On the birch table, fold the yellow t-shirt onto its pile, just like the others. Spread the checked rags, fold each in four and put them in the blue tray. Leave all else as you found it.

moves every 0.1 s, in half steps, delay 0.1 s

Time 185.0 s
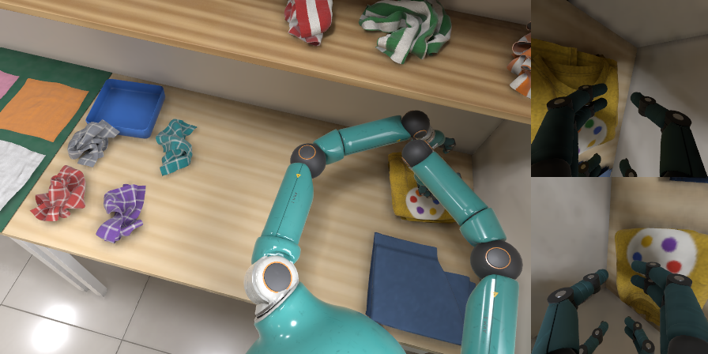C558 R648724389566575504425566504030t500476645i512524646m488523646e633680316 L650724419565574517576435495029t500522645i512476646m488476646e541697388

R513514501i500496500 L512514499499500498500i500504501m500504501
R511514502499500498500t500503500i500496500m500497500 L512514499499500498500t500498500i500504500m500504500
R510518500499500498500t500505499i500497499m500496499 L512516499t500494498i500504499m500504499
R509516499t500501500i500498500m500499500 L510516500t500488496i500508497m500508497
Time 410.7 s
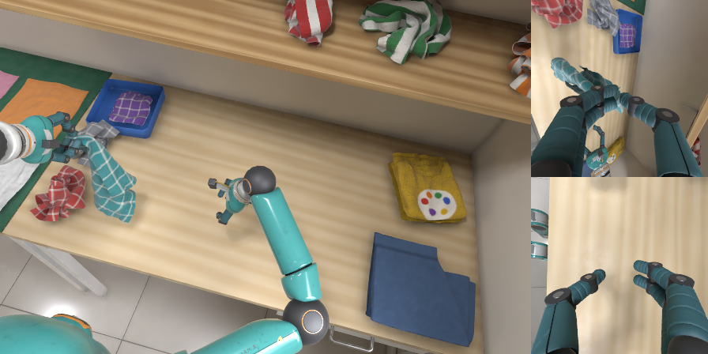C558 R487723370462590523521484596039t500471646i512527647m488527647e533694289 L407662375514574566517433572000t500507642i512491644m488490645e328640348

hold
hold
hold
hold
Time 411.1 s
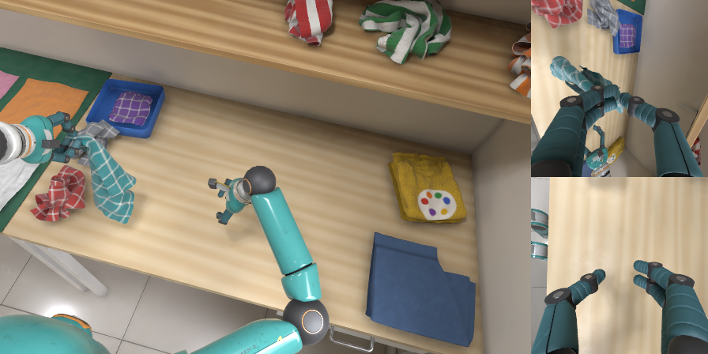C558 R487723370462590523521484596039t500471646i512527647m488527647e533694289 L407662375514574566517433572000t500507642i512491644m488490645e328640348

hold
hold
hold
hold
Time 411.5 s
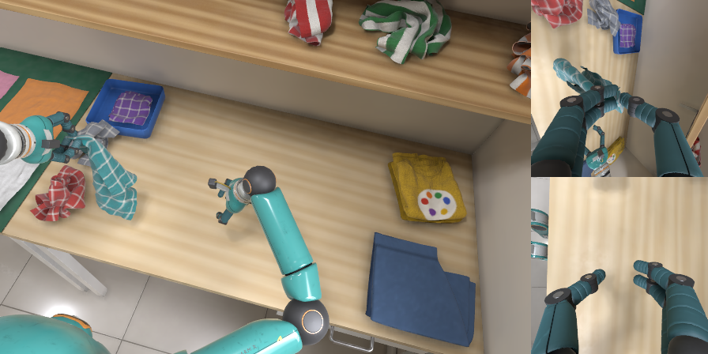C558 R487723370462590523521484596039t500471646i512527647m488527647e533694289 L407662375514574566517433572000t500507642i512491644m488490645e328640348

hold
hold
hold
hold
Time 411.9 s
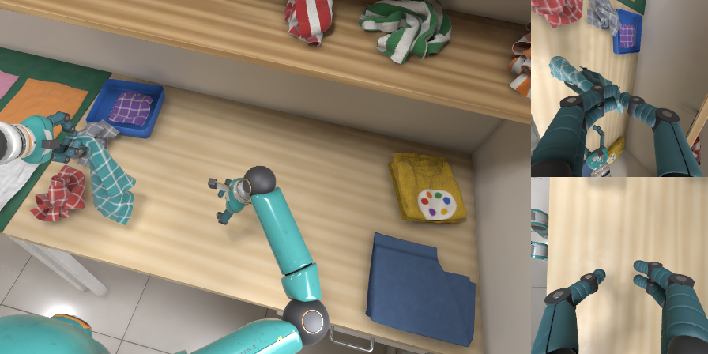C558 R487723370462590523521484596039t500471646i512527647m488527647e533694289 L407662375514574566517433572000t500507642i512491644m488490645e328640348

hold
hold
hold
hold
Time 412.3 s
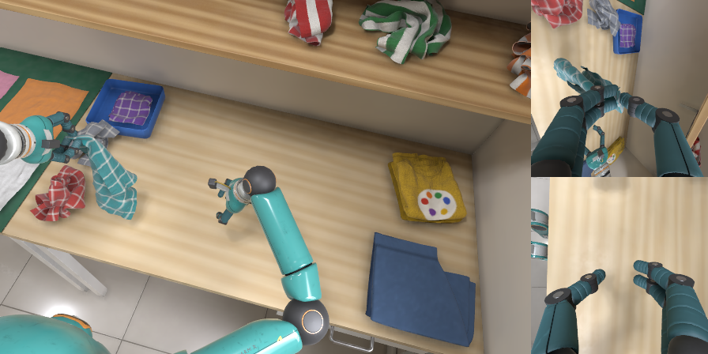C558 R487723370462590523521484596039t500471646i512527647m488527647e533694289 L407662375514574566517433572000t500507642i512491644m488490645e328640348

hold
hold
hold
hold
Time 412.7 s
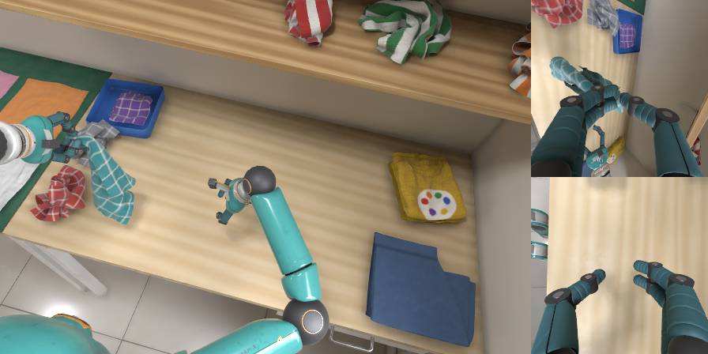C558 R487723370462590523521484596039t500471646i512527647m488527647e533694289 L407662375514574566517433572000t500507642i512491644m488490645e328640348

hold
hold
hold
hold
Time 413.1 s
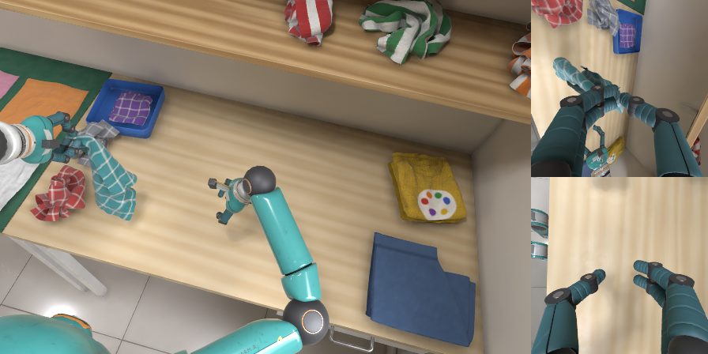C558 R487723370462590523521484596039t500471646i512527647m488527647e533694289 L407662375514574566517433572000t500507642i512491644m488490645e328640348

hold
hold
hold
hold
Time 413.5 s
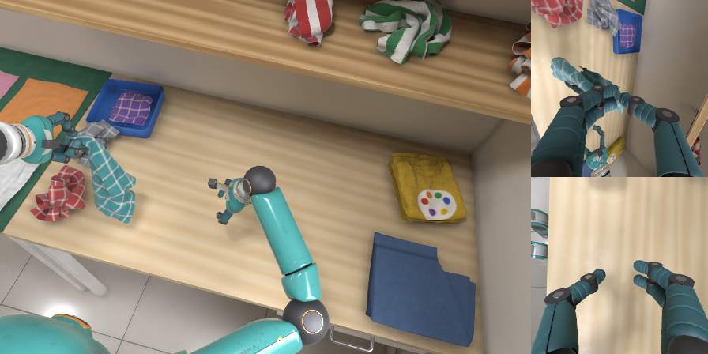C558 R487723370462590523521484596039t500471646i512527647m488527647e533694289 L407662375514574566517433572000t500507642i512491644m488490645e328640348

hold
hold
hold
hold
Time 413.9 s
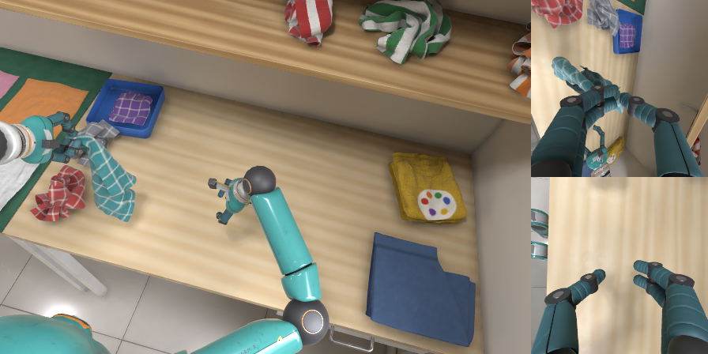C558 R487723370462590523521484596039t500471646i512527647m488527647e533694289 L407662375514574566517433572000t500507642i512491644m488490645e328640348

hold
hold
hold
hold
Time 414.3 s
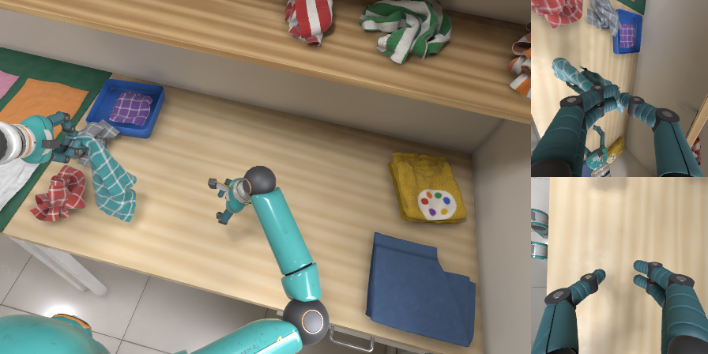C558 R487723370462590523521484596039t500471646i512527647m488527647e533694289 L407662375514574566517433572000t500507642i512491644m488490645e328640348

hold
hold
hold
hold
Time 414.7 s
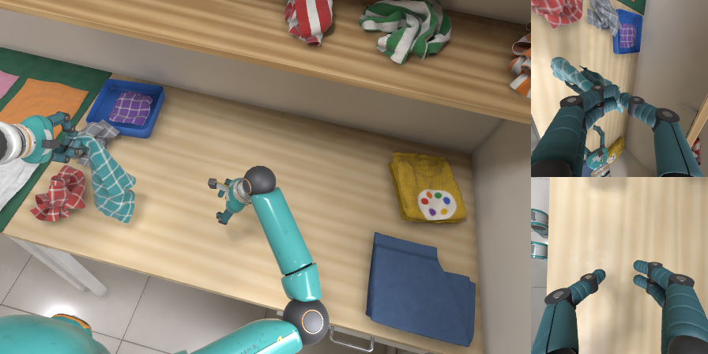C558 R487723370462590523521484596039t500471646i512527647m488527647e533694289 L407662375514574566517433572000t500507642i512491644m488490645e328640348

hold
hold
hold
R498498501501502502500 L501500502497496497500
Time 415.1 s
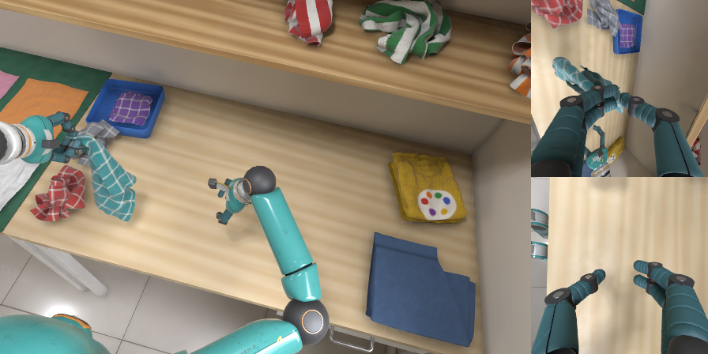C558 R487723370462590523521484596039t500471646i512527647m488527647e533694289 L407662375514574566517433572000t500507642i512491644m488490645e328640348

R498496501501502504500 L499500504494494494500
R496496501502504506500 L500500506494492494500
R496496501502504508500 L500498506493490492500
R496496499504504507500 L502498506491490490500
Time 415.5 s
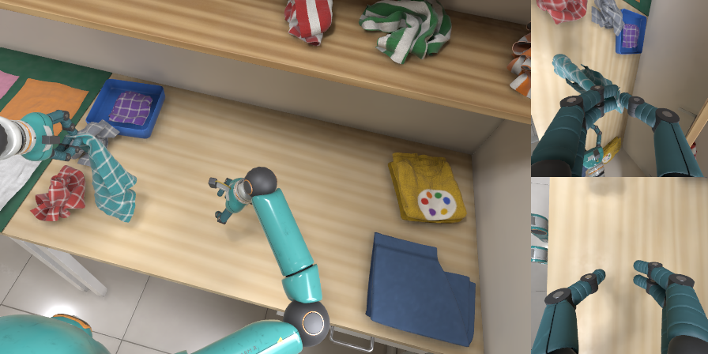C558 R486722370459588526524483596039t500471646i512527647m488527647e533694288 L407662376514576563509436576000t500507642i512491644m488490645e328640348

R494494500504504507500 L501500508491490490500
R494494502502504508500 L501500508491488490500
R495494504503506510500 L501498508488486489500
R494494502505506509500 L501498510488486489500
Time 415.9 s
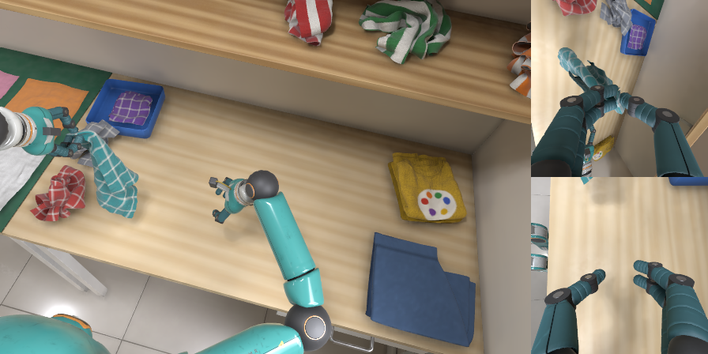C558 R485721370455584530529482594039t500471646i512527647m488527647e534695286 L407662377515580558497442581000t500507642i512491644m488491645e328641349

R492494501505506509500 L501498510488486489500
R490492503504506511500 L501498510487484487500
R490494503504506511500 L499500511487484487500
R490494503506506511500 L500500513487484485500
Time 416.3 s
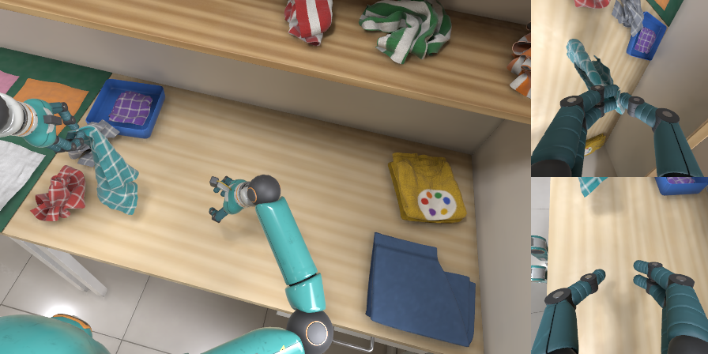C558 R483719371450580534534481592039t500471646i512527647m488527647e535696283 L407661380516584552483451585000t500507642i512491644m488491645e329642350

R490492503506506511500 L500498513487484485500m500519491
R489492504504508511500 L502498512485484486500
R489492506504508511500 L502498512485482486500
R489494506506506511500 L502500512485482486500
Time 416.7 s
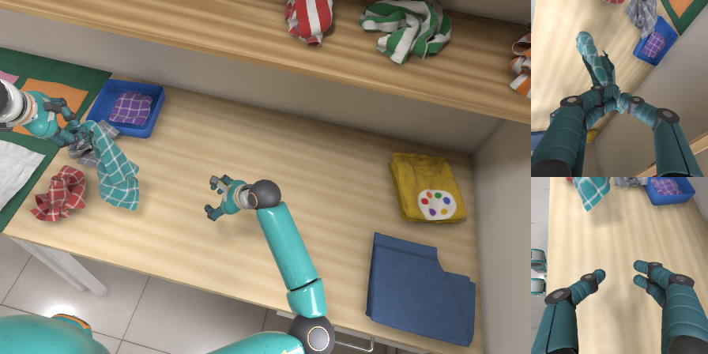C558 R480717372446574540541481589039t500471646i512527647m488527647e536697281 L408661382519588544467463587000t500507642i512491644m488491645e329643350

R489494504506506513500 L500498513487482485500t500479488
R487492504506508513500 L500498513487482485500
R485492505506508513500 L500498513485482486500
R485494505504508511500 L500498515485484486500
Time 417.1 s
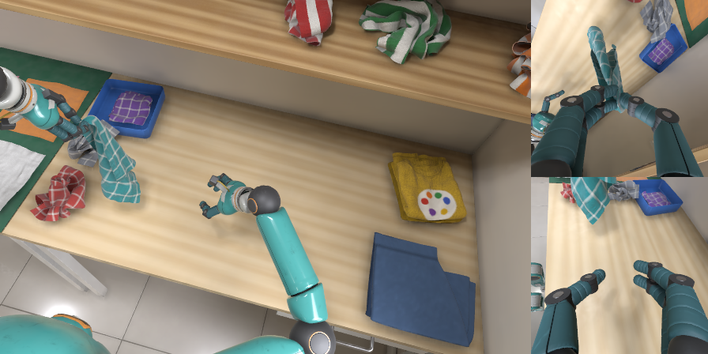C558 R478716373442568546546481587039t500471646i512527647m488527647e536698280 L408661384523589539454475585000t500507642i512491644m488491645e329644351

R485494505504506511500 L502498514486484483500
R483492507506506513500 L500498515486482483500
R483494507506508513500 L500500513484482484500
R483494505506508511500 L500500515484484484500
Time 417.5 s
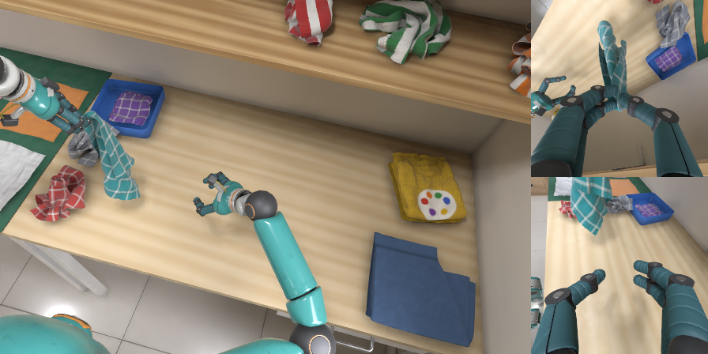C558 R474714375439561551552482584039t500471646i512527647m488527647e537700278 L408661387529590532441491580000t500507642i512491644m488491645e329645352

R483496505504508511500 L502498514487484485500
R483496507504506513500 L502498514486484483500
R483494507506506513500 L502500514486484483500
R482496508506508511500e501504496 L500500515486482483500
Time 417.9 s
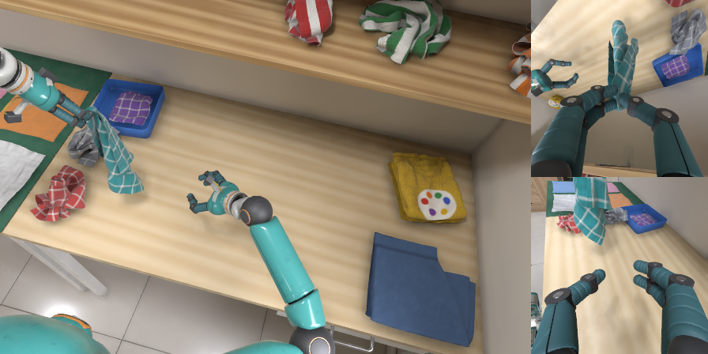C558 R470713376436552557559484580039t500471646i512527647m488527647e537703277 L409660390537589525431509572000t500507642i512491644m488491645e328648353

R480496509506508511500e500500500 L502498512486482483500
R480494509506506511500 L500498513486482483500
R480496509504506511500 L500500515486484483500i500518491
R480496509504506511500 L502498514484484484500e489506499
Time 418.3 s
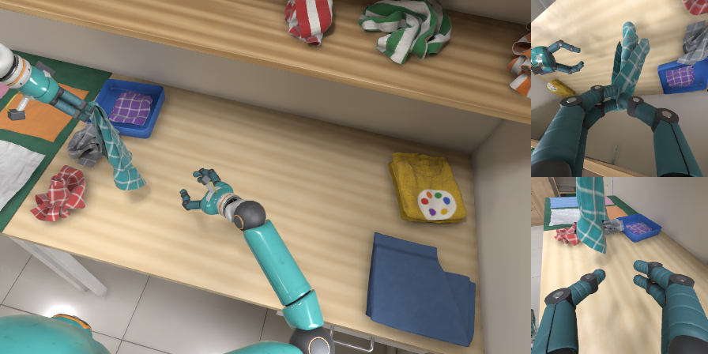C558 R465712378436545562564487576039t500471646i512527647m488527647e536704277 L409660393545587521424525560000t500507642i512491644m488491645e326650354

R480496509506506511500 L502498512484482484500e491502499
R480496509506508511500 L502498512484482484500
R478498509504506511500 L502500512484482484500
R478496511505506509500 L502498512484482484500
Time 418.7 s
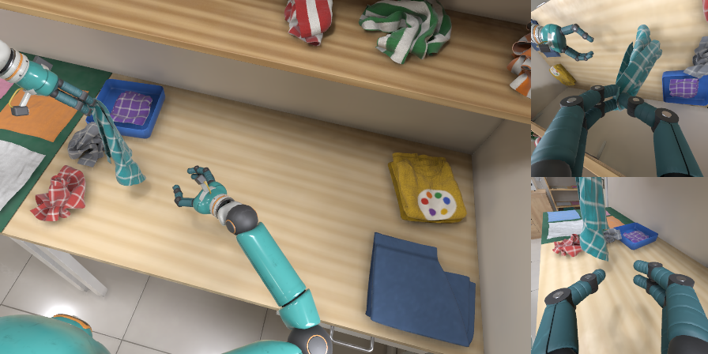C558 R461711380436538566568489572039t500471646i512527647m488527647e536705278 L410660396552584518421539548000t500507642i512491644m488491645e325651354

R478496511505506509500 L502498512484482484500
R478496509503506510500 L500498513485482486500
R480496509503506510500 L500500513487484485500
R480498511505506509500 L502500512487484485500
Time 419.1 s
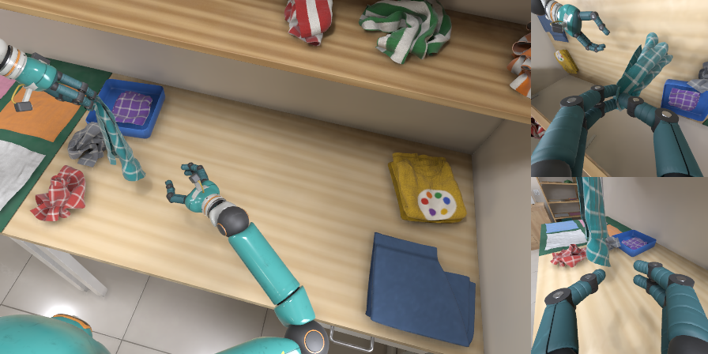C558 R456710383436531571572492569039t500471646i512527647m488527647e534708281 L410659398560579515421554530000t500506642i512491644m488491645e323653354

R478498511505504509500 L503498510485484486500
R480498511503504510500 L503498510485484486500i500519491
R480498509502506508500t500502500i500499500m500499500 L501498510487484487500
R480498509502506508500t500501500 L501500508488486487500t500479488
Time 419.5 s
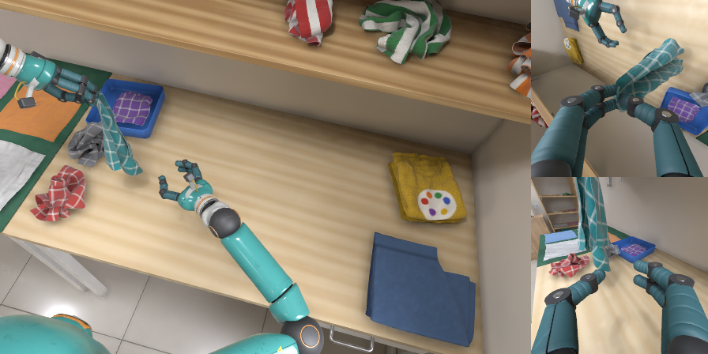C558 R452709385437524574575495566039t500472646i512527647m488527647e532712284 L411659401566574515425564514000t500506642i512491645m488491645e321655355

R482498510504504507500 L501498508487486487500m500519491
R484498509504504507500 L501500510488486489500
R484498509502504506500 L501500508489488491500t500479487
R483498507502504506500 L500500506489488491500i500520490m500520490
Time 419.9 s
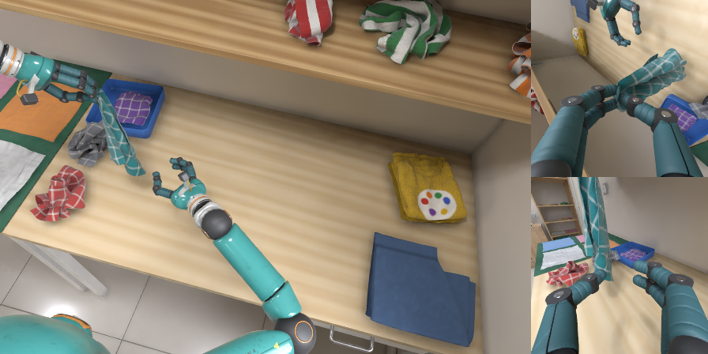C558 R448709387438520576577497564037t500473646i512527647m488527647e529718287 L411659403570570515429571501000t500506642i512491645m488491645e319657355

R485498507504504505500e487520511 L500498506491488490500
R487500506504504505500 L502498506491490490500
R487500506502502506500 L502498506491492492500
R487500506501502504500 L500500506494492494500
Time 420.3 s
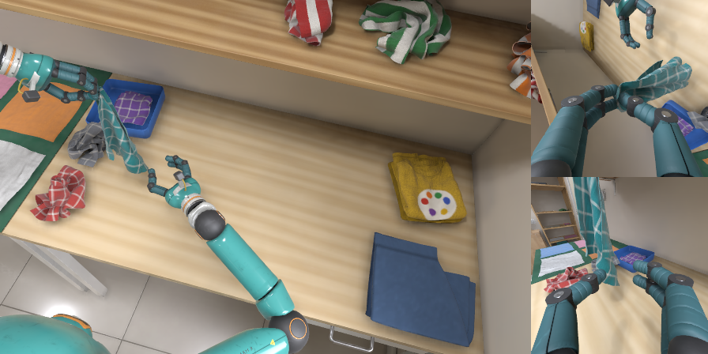C558 R445708389439515578579499562037t500473646i512527647m488527647e526723289 L412658404574566516435575490000t500506642i512491645m488492645e318658355

R491500505501502504500 L500500506494492494500
R494500502
hold
hold
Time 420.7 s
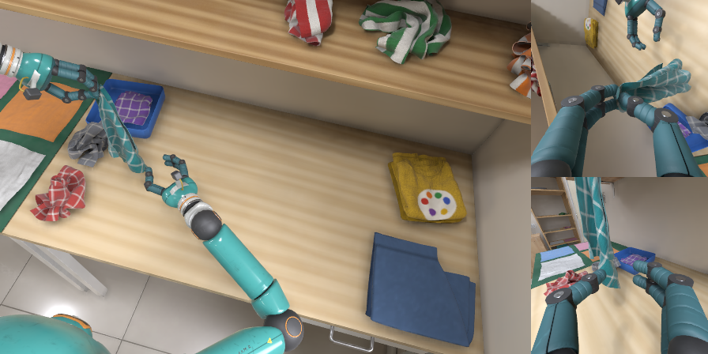C558 R443708390439514578579500561037t500473646i512527647m488527647e525725290 L412658405575564516437577486000t500506642i512491645m488492645e317658355

hold
hold
hold
hold
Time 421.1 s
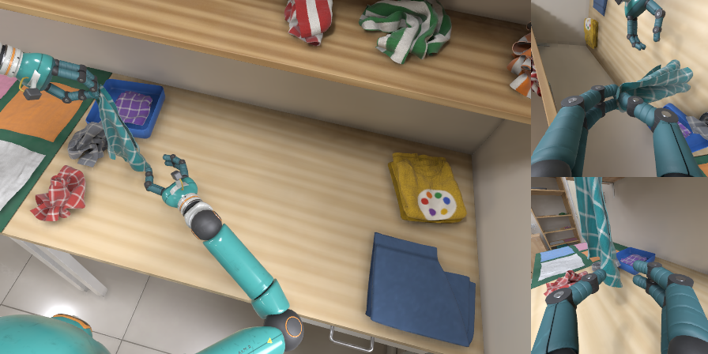C558 R443708390439514578579500561037t500473646i512527647m488527647e525725290 L412658405575564516437577486000t500506642i512491645m488492645e317658355

hold
hold
hold
hold
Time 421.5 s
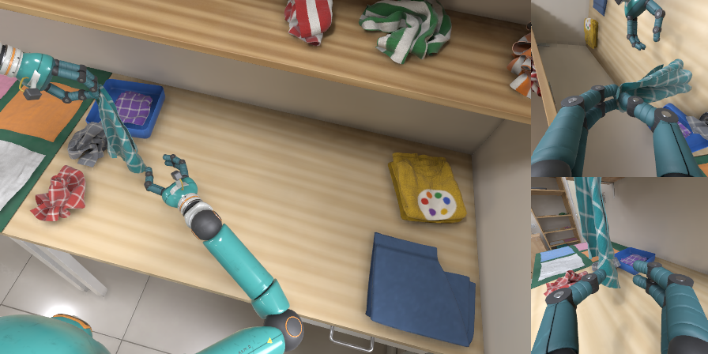C558 R443708390439514578579500561037t500473646i512527647m488527647e525725290 L412658405575564516437577486000t500506642i512491645m488492645e318658355

hold
hold
hold
hold
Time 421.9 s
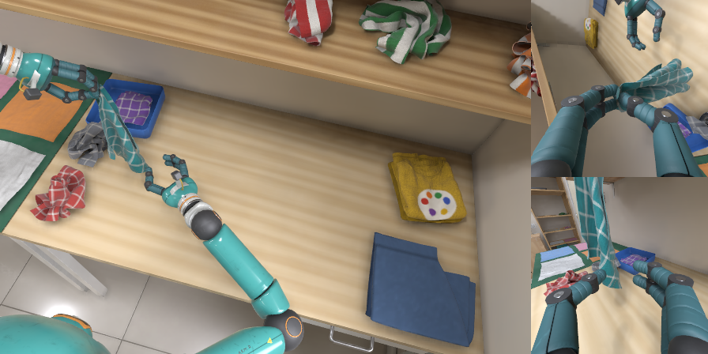C558 R443708390439514578579500561037t500473646i512527647m488527647e525725290 L412658405575564516437577486000t500506642i512491645m488492645e318658355

hold
hold
hold
hold
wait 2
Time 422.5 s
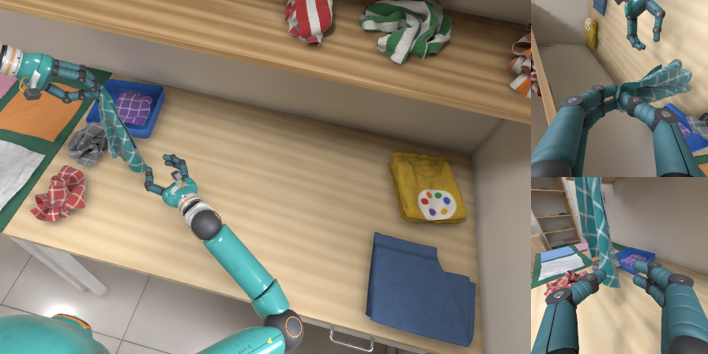C558 R443708390439514578579500561037t500473646i512527647m488527647e525725290 L412658405575564516437577486000t500506642i512491645m488492645e318658355

hold
hold
R485500499500502500500i500499500m500499500
R472500497502504499500t500501500
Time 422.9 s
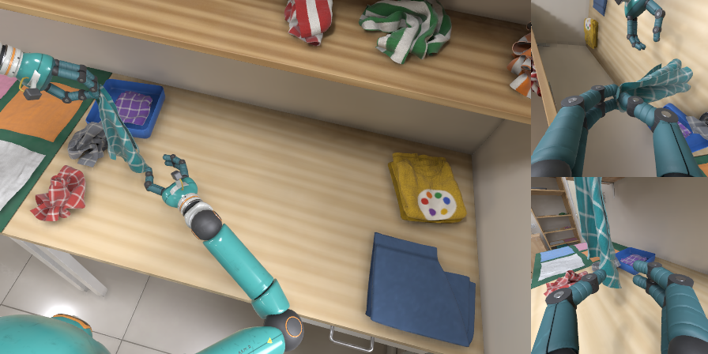C558 R443708390440514579579500561037t500473646i512527647m488527647e525725290 L412658405575564516437577486000t500506642i512491645m488492645e318658355

R463500495503506501500t500505499i500497500m500497500
R456500495501506502500t500502500i500498500m500498500
R453500496501506502500t500504499i500497499m500497499
R449500499503506501500t500501500i500499500m500499500
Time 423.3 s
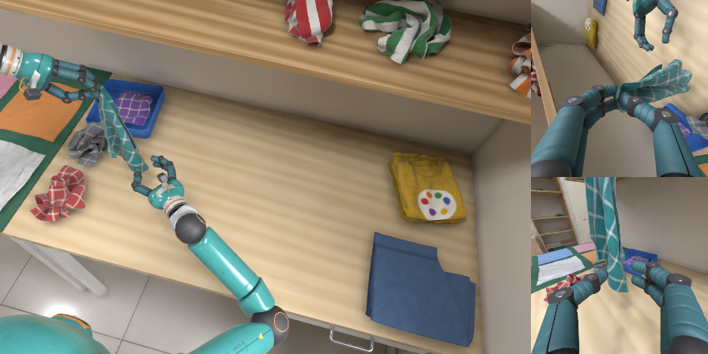C558 R433708389443512581582500557031t500476645i512524646m488524646e515735295 L412658405575564516437577486000t500506642i512491645m488492645e318658355

R448502502503506501500t500500501
R449500504502506499500t500499500i500501500m500501500
R449500506500506500500t500503499i500498500m500498500e448522527
R451500505501506502500t500501500i500499500m500499500e449518525
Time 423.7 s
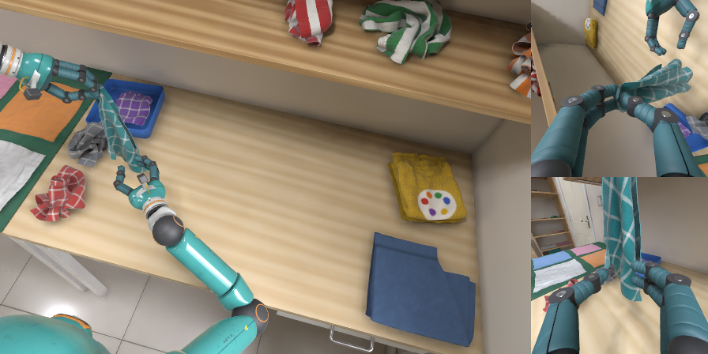C558 R422709389447511584584500554030t500476645i512524646m488524646e503742301 L412658405575564516437577486000t500506642i512491645m488492645e318658355

R454502506
R459504509500502500500
R464502513t500499500
R468504519
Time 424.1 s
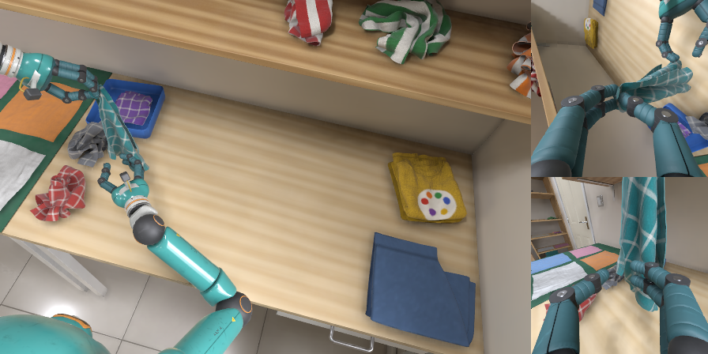C558 R413709392448511585585500552029t500477646i512523646m488523646e494745305 L412658405575564516437576486000t500506642i512491645m488492645e317658355

R474504525
R481504531
R485504532
R487504531
